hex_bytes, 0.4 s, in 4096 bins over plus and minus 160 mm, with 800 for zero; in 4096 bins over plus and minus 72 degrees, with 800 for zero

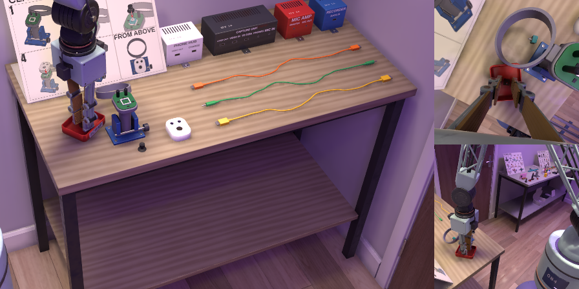R -266 1308 1459, 0 100 0, 75 0 -67, 28. Base. Camera 1342, 5 69 73, 100 -7 0

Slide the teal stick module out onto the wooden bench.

7FE7FF5D9800800800D73800800800
